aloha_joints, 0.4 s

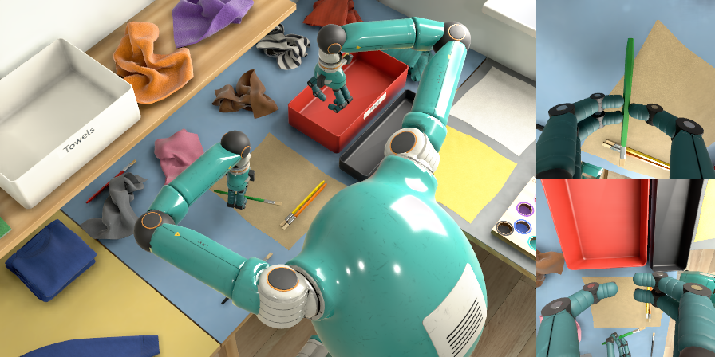R joints 94 102 -48 124 -71 95 50, 401 -326 183, -1 1 -100, -100 0 1, 18, tips 0 -18 129, 12 17 130, -12 17 131. L joints 111 39 -76 104 -93 88 26, 444 -9 49, 1 0 -100, 45 -89 0, 5, tips 0 12 129, 12 -10 130, -12 -11 130. Torso joints 361. Base. Camera -325 684 1614, 40 -41 -82, -76 -65 -4
[1.939, 0.680, -1.323, 1.822, -1.626, 1.530, 0.458, 0.04, 0.000, 0.012, 0.129, 0.012, -0.010, 0.130, -0.012, -0.011, 0.130, 1.638, 1.784, -0.844, 2.168, -1.232, 1.650, 0.868, 0.14, 0.000, -0.018, 0.129, 0.012, 0.017, 0.130, -0.012, 0.017, 0.131, 0.361, 0.000, 0.000, 0.000]

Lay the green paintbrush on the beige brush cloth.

[1.947, 0.621, -1.321, 1.848, -1.637, 1.544, 0.797, 0.00, 0.000, 0.009, 0.128, 0.012, -0.009, 0.130, -0.012, -0.009, 0.129, 1.638, 1.784, -0.844, 2.168, -1.232, 1.649, 0.868, 0.14, 0.000, -0.018, 0.129, 0.012, 0.017, 0.130, -0.012, 0.017, 0.131, 0.362, 0.000, 0.000, 0.000]
